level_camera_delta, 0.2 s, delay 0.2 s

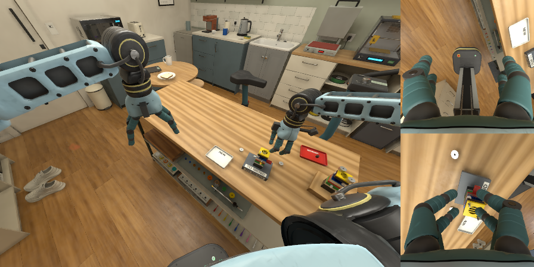R 320 452 362, -1 100 -1, -29 -1 -96, 30, tips 19 -23 130, 19 23 131, -19 23 131, -19 -23 130. L -143 295 297, 0 100 0, 94 0 35, 112, tips 19 66 131, 19 -66 131, -19 -66 131, -19 66 131. Base. Camera 607, 0 71 70, 100 0 0

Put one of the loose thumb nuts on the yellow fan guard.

R547580504501459499495t500501500i500498500m500498500r500502500 L500500500 B500500500
